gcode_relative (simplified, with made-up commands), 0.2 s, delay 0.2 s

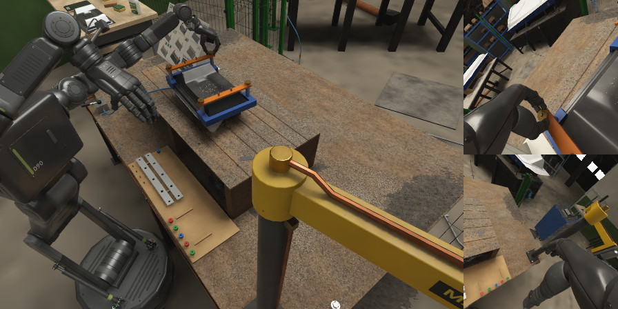R 430 71 639, 0 0 -100, 100 0 0, 96, tips 15 -12 123, 21 106 124, 4 106 125, -13 107 122, -28 104 102. L 298 835 394, -1 0 -100, -83 -55 1, 18, tips 16 -31 124, 24 -63 125, 6 -65 124, -10 -43 56, -22 -42 51. Base. Camera 885 -399 1090, -27 63 -73, 94 33 -5

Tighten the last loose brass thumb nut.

T1 G91 G1 X0.3 Y0.0 Z-0.1
T2 G91 G1 X0.3 Y-0.2 Z0.0 A0.1 B-0.2 C-0.4 S2.6
T2 M100 (thumb) 0.1 -1.9 -1.0
T2 M100 (index) 0.0 1.0 0.0
